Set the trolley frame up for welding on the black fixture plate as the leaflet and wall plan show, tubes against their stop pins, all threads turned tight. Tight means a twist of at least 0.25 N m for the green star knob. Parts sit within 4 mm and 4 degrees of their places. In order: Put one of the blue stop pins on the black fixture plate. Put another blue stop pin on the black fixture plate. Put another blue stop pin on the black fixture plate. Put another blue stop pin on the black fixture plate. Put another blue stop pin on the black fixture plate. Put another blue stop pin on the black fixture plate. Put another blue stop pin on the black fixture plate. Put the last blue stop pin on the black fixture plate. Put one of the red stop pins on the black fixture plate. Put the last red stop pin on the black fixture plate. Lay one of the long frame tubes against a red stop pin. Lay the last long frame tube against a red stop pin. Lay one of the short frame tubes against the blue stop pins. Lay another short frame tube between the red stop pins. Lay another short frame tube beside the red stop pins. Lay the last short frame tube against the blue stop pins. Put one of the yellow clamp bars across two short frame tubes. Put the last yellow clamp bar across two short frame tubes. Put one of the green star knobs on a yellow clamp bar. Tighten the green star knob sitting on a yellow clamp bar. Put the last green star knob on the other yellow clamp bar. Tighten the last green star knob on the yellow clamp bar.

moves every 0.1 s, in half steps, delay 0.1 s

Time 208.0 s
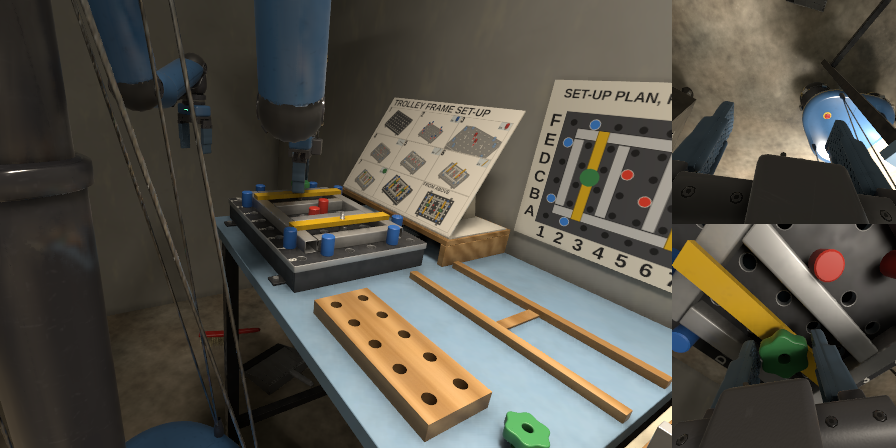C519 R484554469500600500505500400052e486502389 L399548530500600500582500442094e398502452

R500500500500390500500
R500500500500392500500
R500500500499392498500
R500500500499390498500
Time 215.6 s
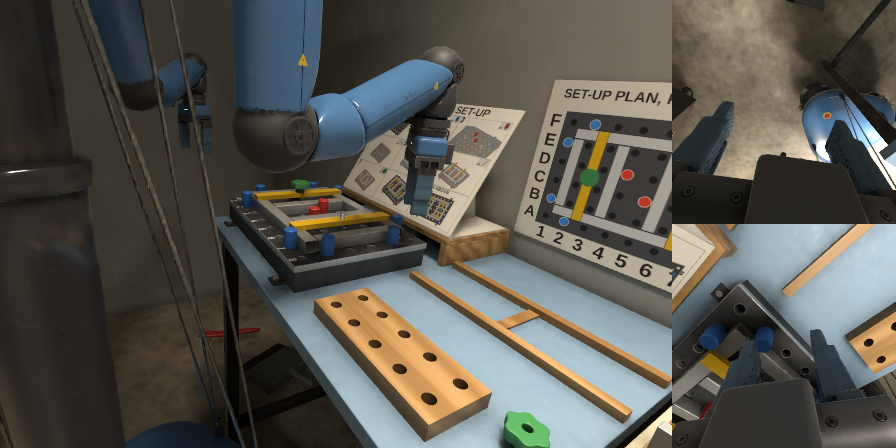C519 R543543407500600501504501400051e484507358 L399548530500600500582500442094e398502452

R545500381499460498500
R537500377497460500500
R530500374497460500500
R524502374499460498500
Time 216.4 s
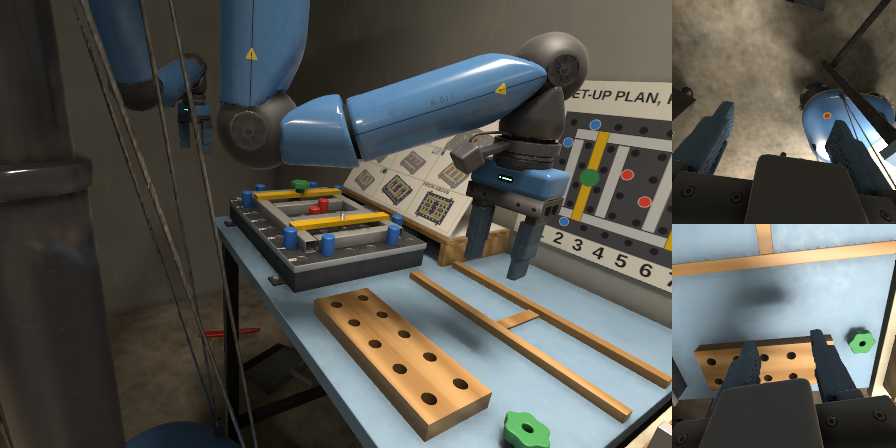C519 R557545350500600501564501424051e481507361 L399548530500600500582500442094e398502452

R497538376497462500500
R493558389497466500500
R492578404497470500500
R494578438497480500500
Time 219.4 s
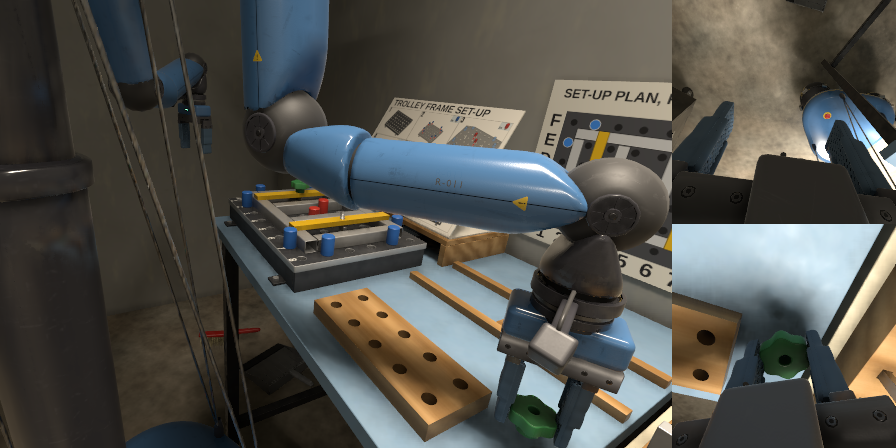C519 R558568321500600499588500452043e487507360 L399548530500600500582500442094e398502452

R505426592501452502500
R503446614500442500500
R499464624501436502500
R491478630501434502500
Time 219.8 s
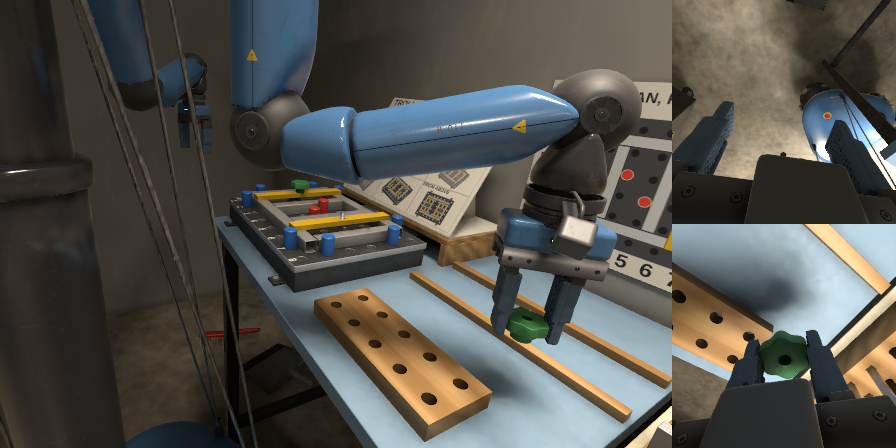C519 R559553339500600499599500484043e483507361 L399548530500600500582500442094e399502452

R482488629503432500500
R471496627503432500500
R463500626503432500500
R453500623503432500500
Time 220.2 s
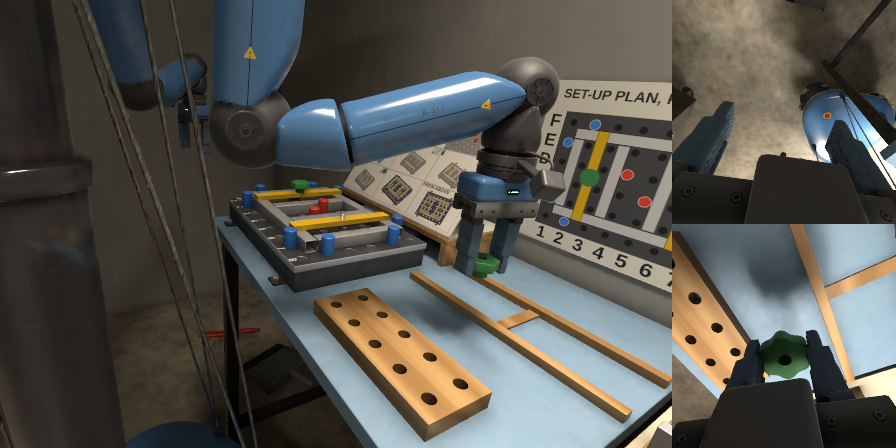C519 R555549368500600499594500534043e477507359 L399548530500600500582500442094e399502452

R444500620501432502500
R433502613501432502500
R425502608504432502500
R416502603504432502500
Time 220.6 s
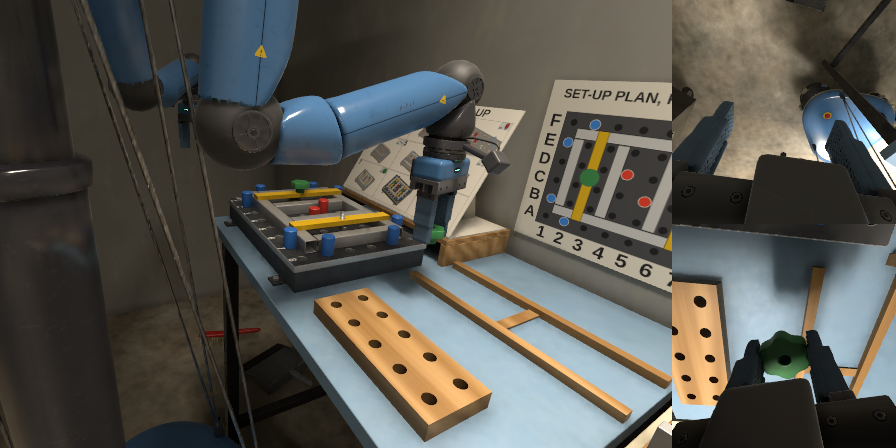C519 R541549397500600499559501581043e476506352 L399548530500600500582500442094e399502452

R410502597501432502500
R404502589501432502500
R402500583501434502500
R417500566501444502500
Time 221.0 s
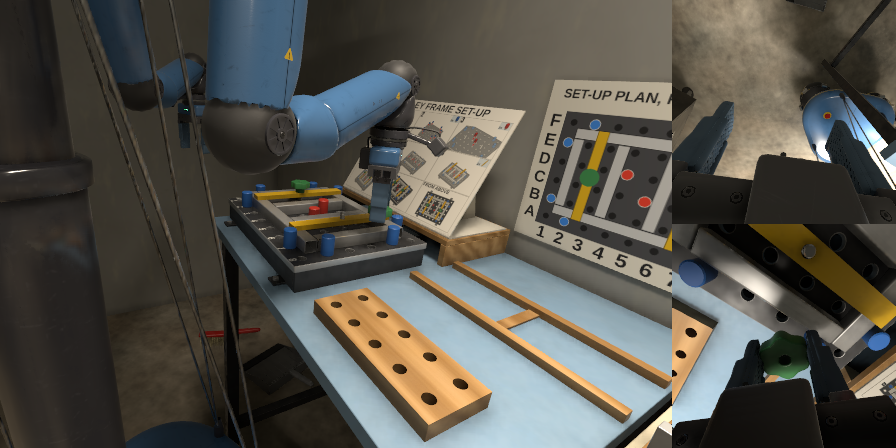C519 R521549417501600499511501599043e482507351 L399548530500600500582500442094e399502452

R437502546501460502500
R465502523501478502500
hold
R500500500
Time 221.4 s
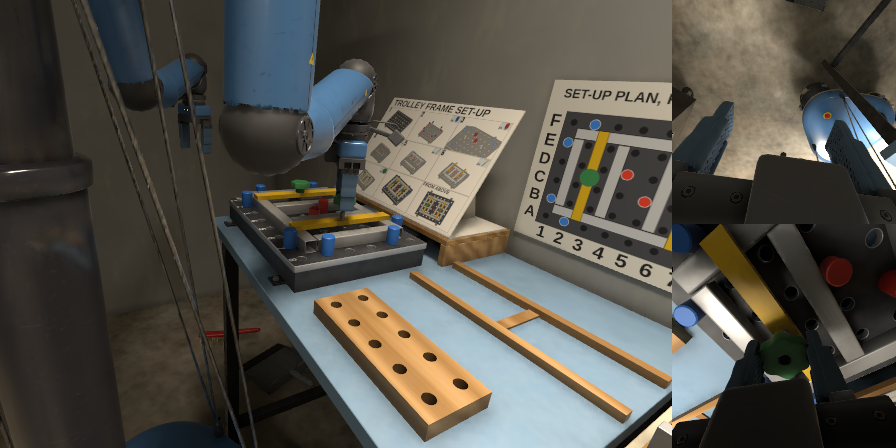C519 R509549425500600499486501599043e484507352 L399548530500600500582500442094e399502452

R500500500
hold
R500502503
R500504503
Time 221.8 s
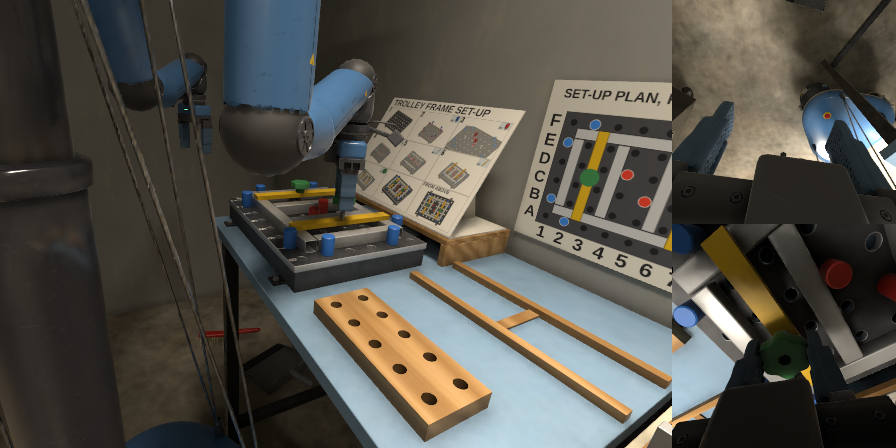C519 R510549425500600500486500599043e484507352 L399548530500600500582500442094e398502452

R498508501501500502500
R499510498
R500510497
R500512500
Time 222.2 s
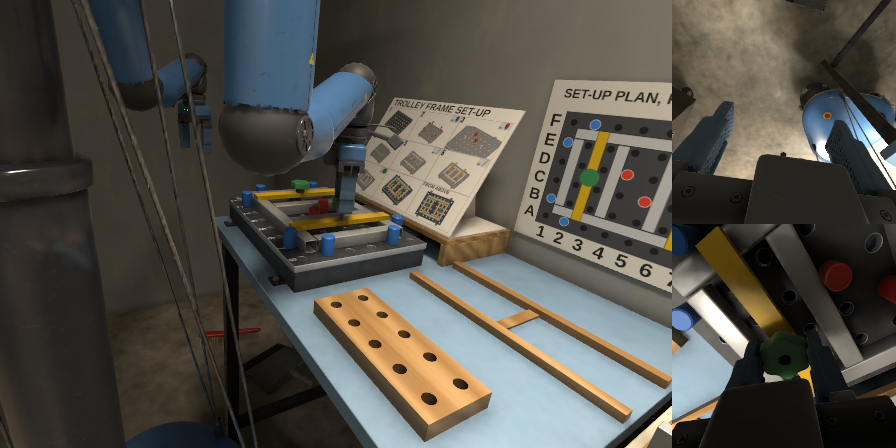C519 R509551426500600500486500599043e483507352 L399548530500600500582500442094e398502452

R500510500
R500506500
hold
hold
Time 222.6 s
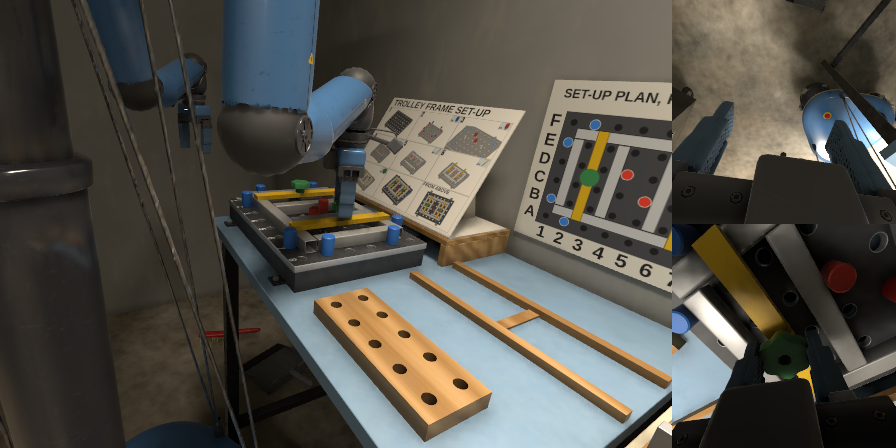C519 R509553426500600500486500599043e483507351 L399548530500600500582500442094e399502452

R500504500500510500500
R500504500500526500500
R500504500500562500500
R500504500500598500500
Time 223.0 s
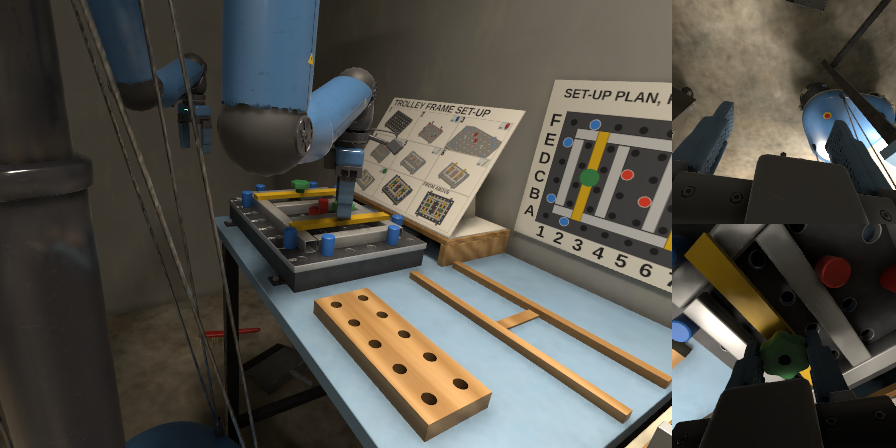C519 R509553426500600500502500600043e483507351 L399548530500600500582500442094e399502452

R500504500500614500500
R500504500500616500500
R500504500500616500500
R500504500498618501500
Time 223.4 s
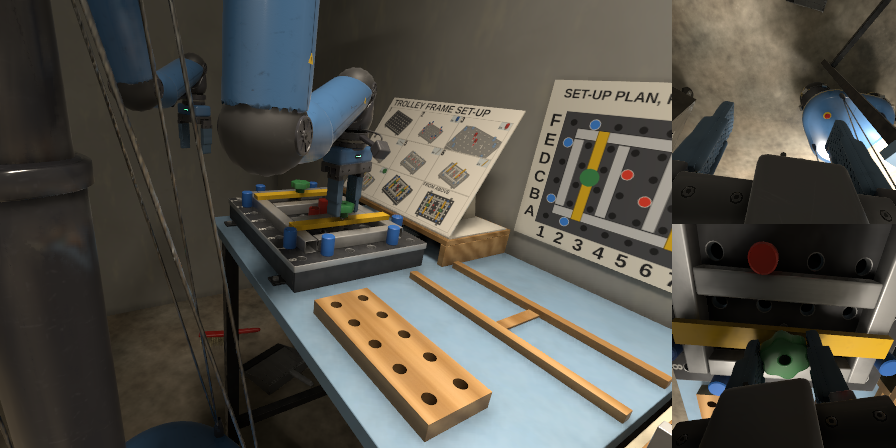C519 R510553426500600500576500565043e483507351 L399548530500600500582500442094e398502452

R499504498498618501500
R499504498500616500500
R499504498500616500500
R499504498498618501500
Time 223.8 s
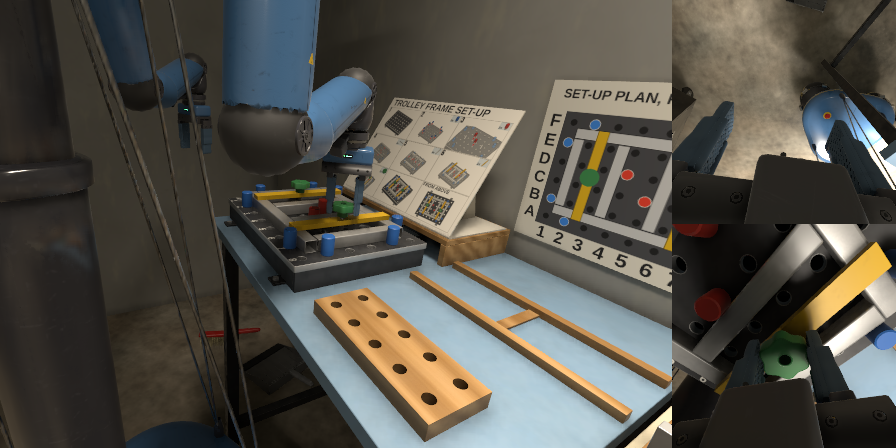C519 R510553426500600500596500471043e483507351 L399548530500600500582500442094e399502452

R499504498500618500500
R497504500500618500500
R497504500501616502500
R497504500501616502500
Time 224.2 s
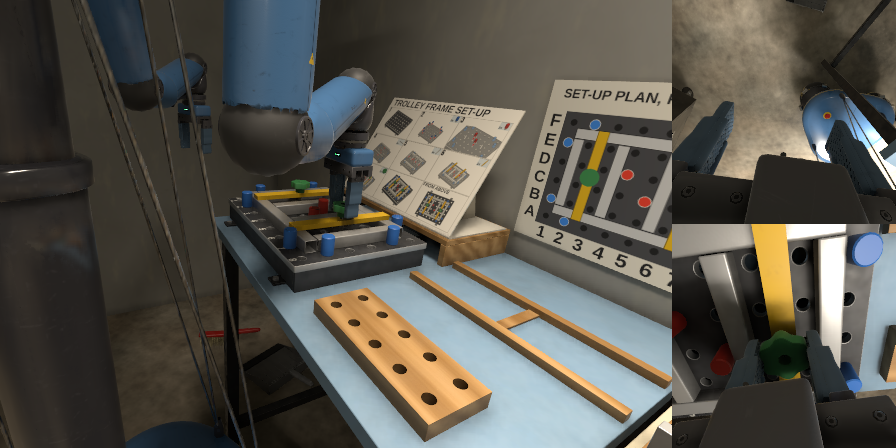C519 R510553426500600500547500412043e483507352 L399548530500600500582500442094e399502452

R497504500500616500500
R497504500500618500500
R497504500501618502500
R498504501501616502500
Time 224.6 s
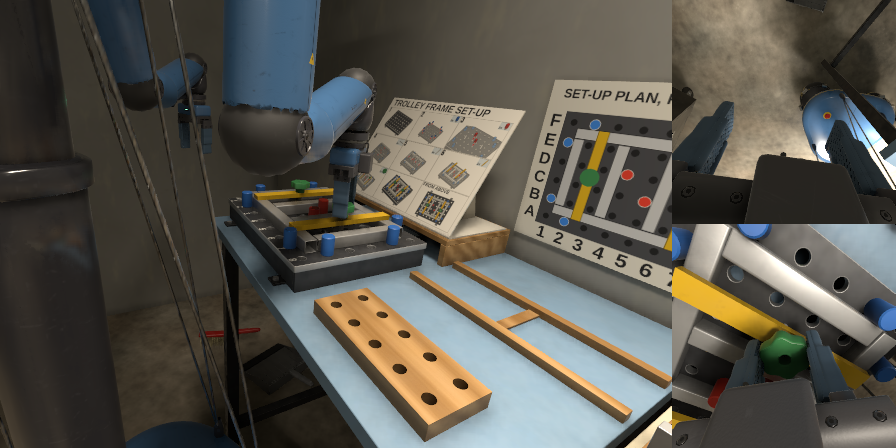C519 R510553426500600500461500408043e483507352 L399548530500600500582500442094e399502452

R498504501500616500500
R498504501500616500500
R498504501501616502500
R498504501500610500500
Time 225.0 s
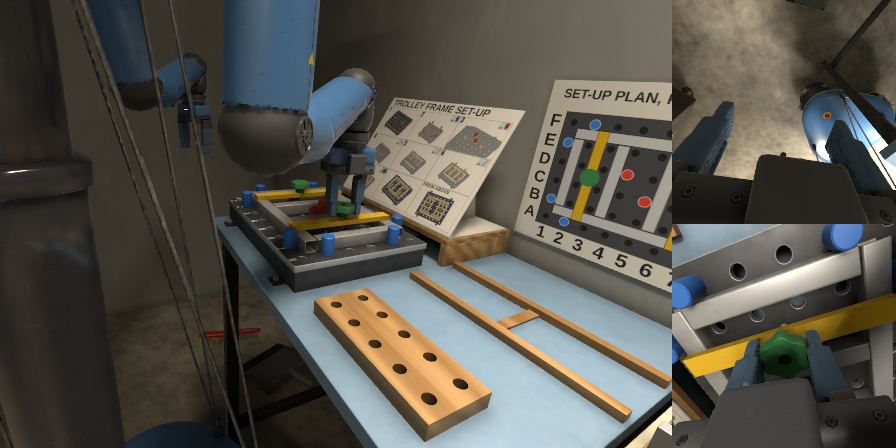C519 R510553426500600500404500472043e483507352 L399548530500600500582500442094e398502452

R498504501500568500500
R498502501500524500500
hold
hold
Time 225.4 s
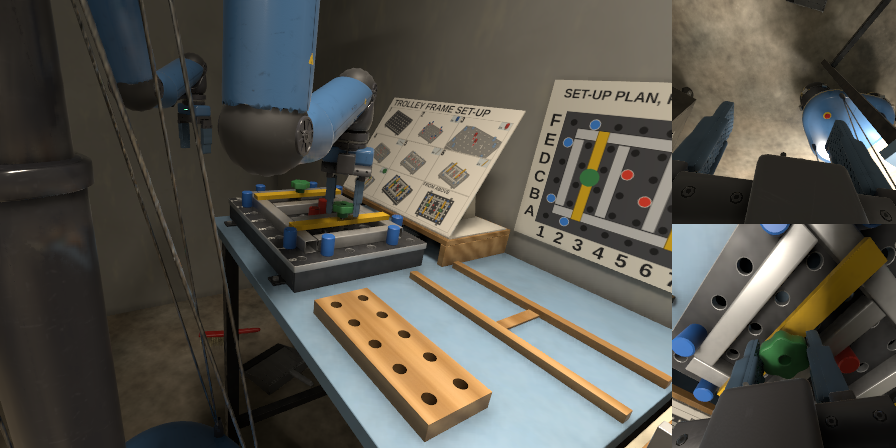C519 R510553426500600500401500513043e483507352 L399548530500600500582500442094e398502452

R500500500
hold
hold
hold
R498502501500490500510
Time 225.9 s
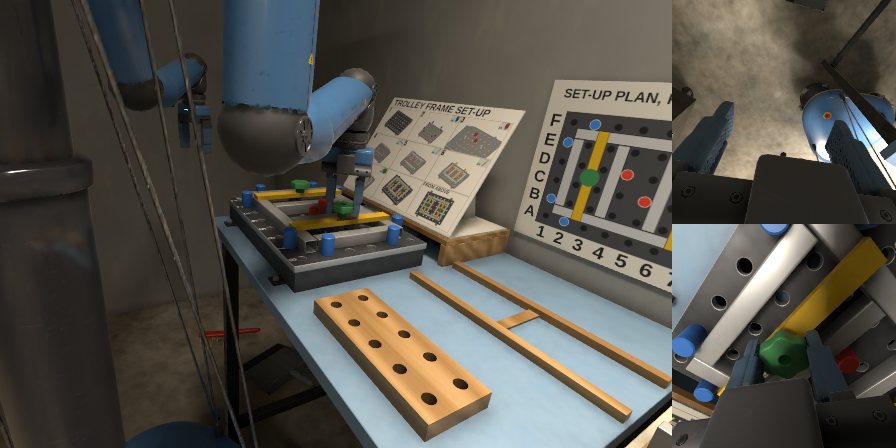C519 R510553426500600500401500513043e483507351 L399548530500600500582500442094e398502452

R500502503500474500509
R500504503500438500500
R500504503500402500500
R498502501500386500500
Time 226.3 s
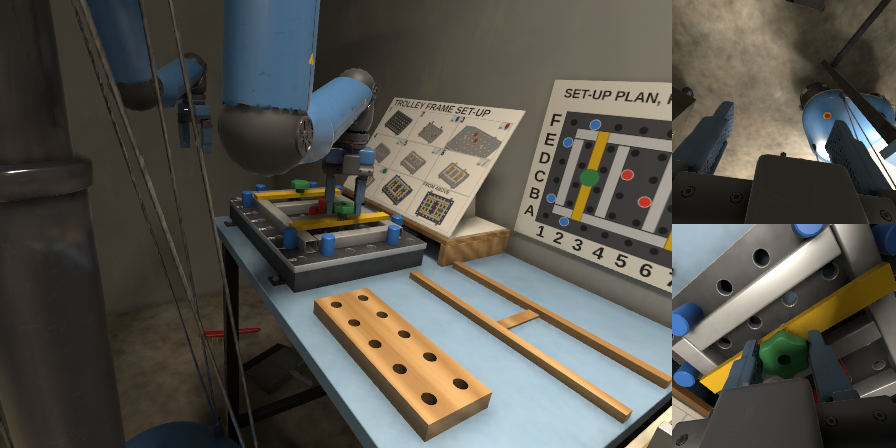C519 R510553426500600500402500479052e483507352 L399547530500600500582500442094e399502452

R500500500500386500500
R500500500500386500500
R500498500501384502500
R500498500501384502500
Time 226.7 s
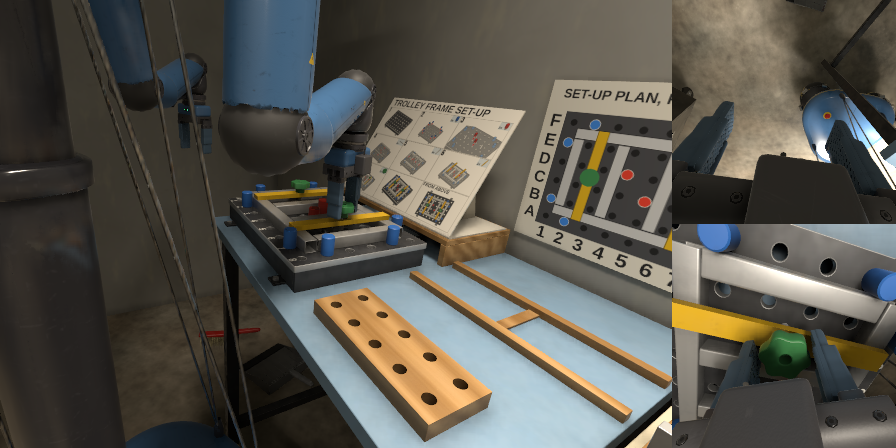C519 R509554426500600500455500411052e483507352 L399548530500600500582500442094e398502452

R500500500500384500500
R500500500500384500500
R500500500500386500500
R500500500500384500500
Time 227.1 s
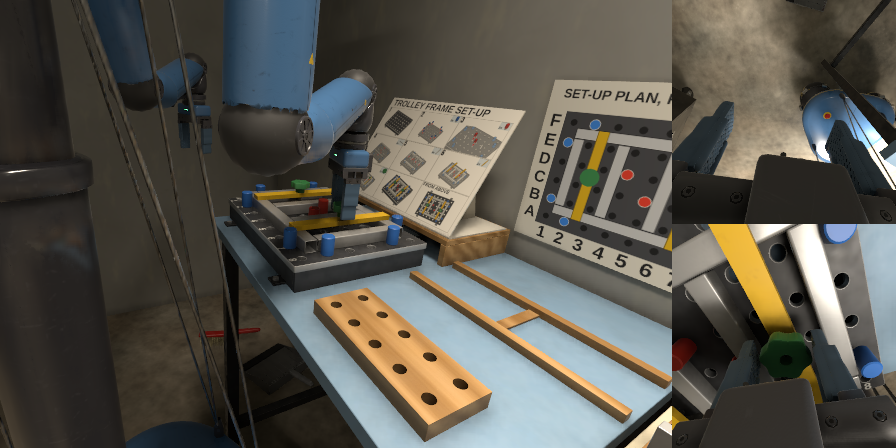C519 R510554426499600500541500409052e483507352 L399548530500600500582500442094e398502452

R499500498500384500500
R499500498500386500500
R500500500500384500500
R500500500500384500500
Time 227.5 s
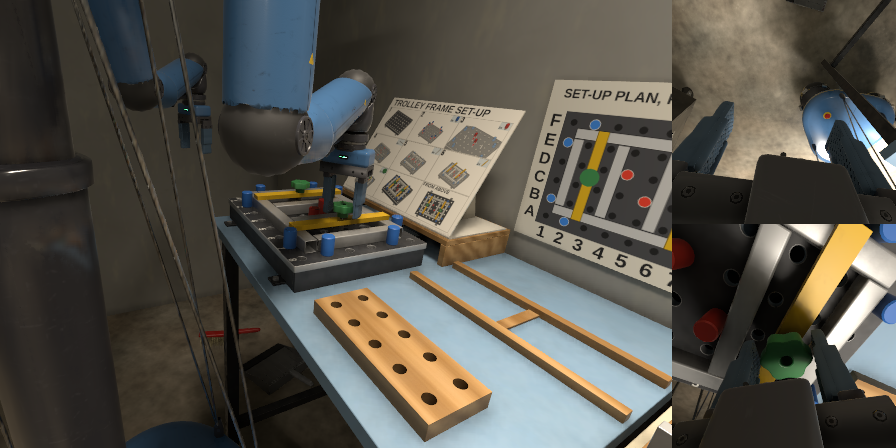C519 R509554426499600500597500474052e483507352 L399548530500600500582500442094e398502452

R500500500500386500500
R500500500500384500500
R500498500500384500500
R502498499500386500500
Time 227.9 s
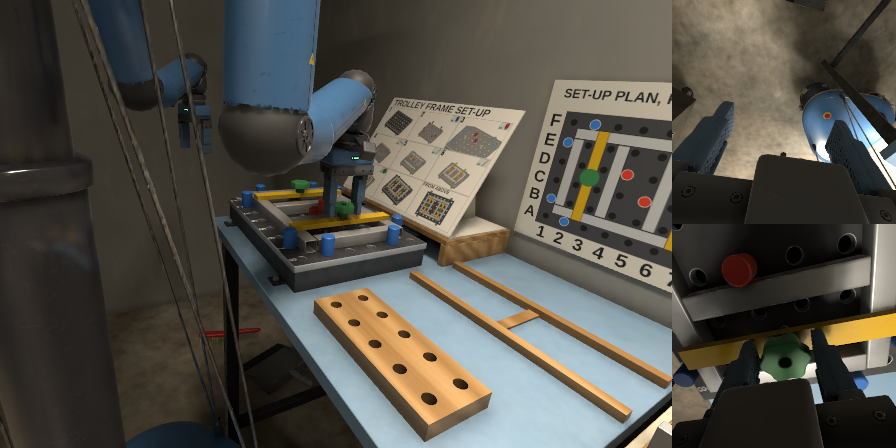C519 R509554426500600499574501568052e484507352 L399548530500600500582500442094e398502452

R502500499500386500500
R500500500500384500500
R500500500500384500500
R500500500501386502500
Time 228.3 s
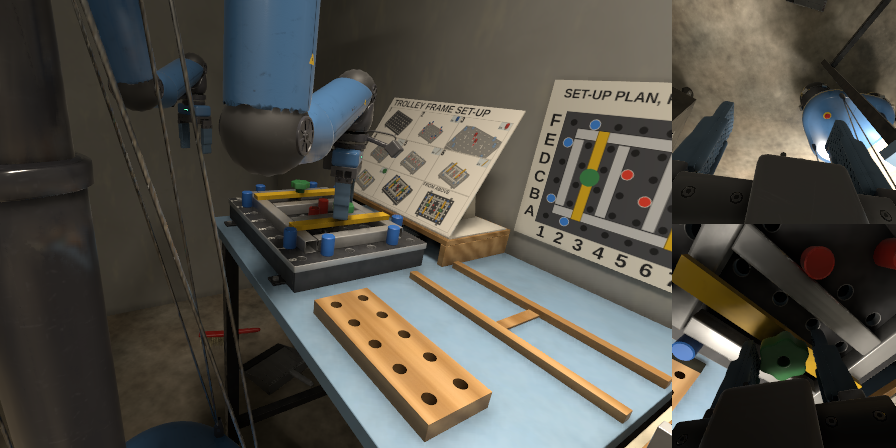C519 R510554426500600499494501600052e484507352 L399548530500600500582500442094e398502452

R499500498501386502500
R499500498502384499500
R500500500502392499500
R500498500500434500500
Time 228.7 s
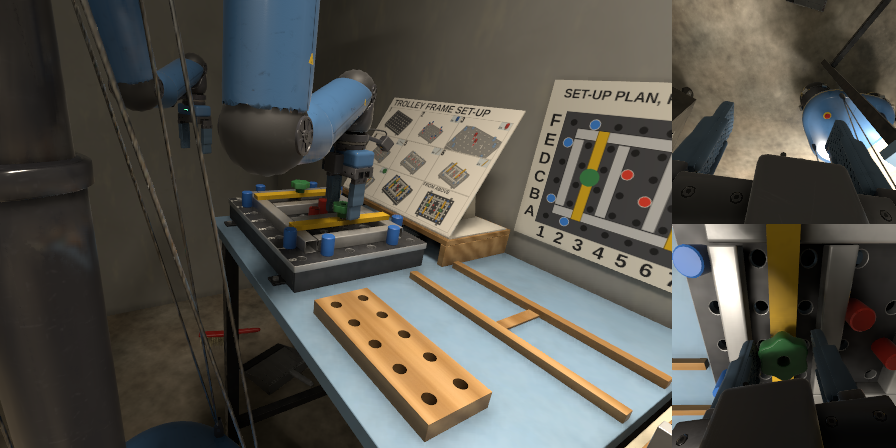C519 R509554426500600500426500568052e483507351 L399548530500600500582500442094e398502452

R500498500500478500500
hold
hold
R500500500500510500481
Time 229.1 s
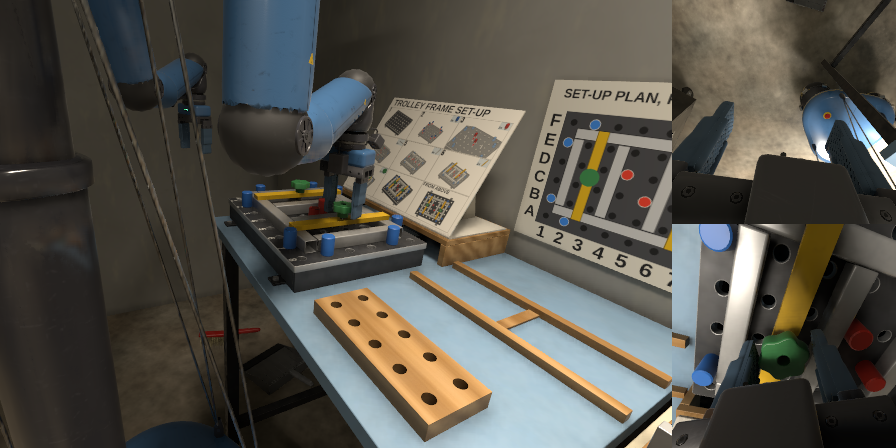C519 R510554426500600500415500552052e483507351 L399548530500600500582500442094e398502452

R500500500500526500500
R500500500500562500500
R500500500500598500500
R500500500500612500500
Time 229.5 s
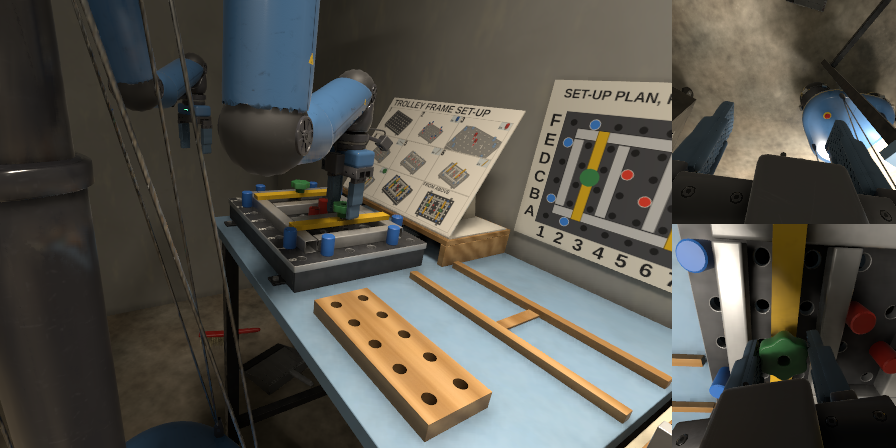C519 R510554426500600500438500579043e483507351 L399548530500600500582500442094e398502452

R498500501500614500500
R498500501500616500500
R498500501500616500500
R498500501500616500500
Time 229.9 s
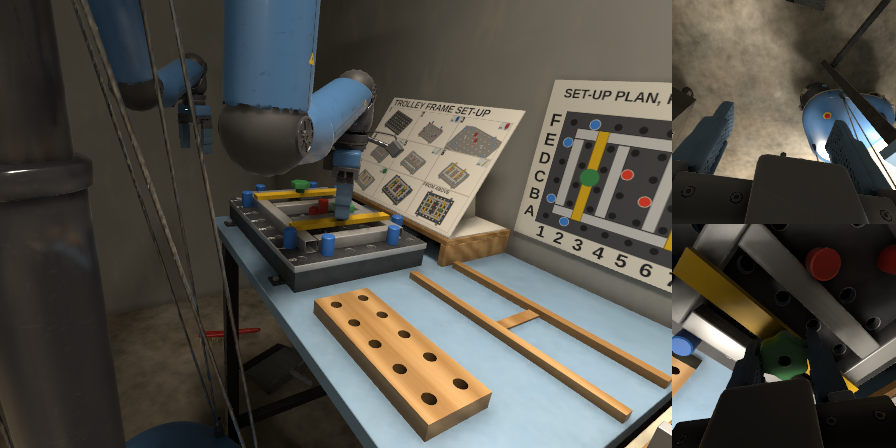C519 R510554426500600500532500595042e483507351 L399548530500600500582500442094e399502452

R498500501500614500500
R498500501500614500500
R498500501500616500500
R498498501500616500500
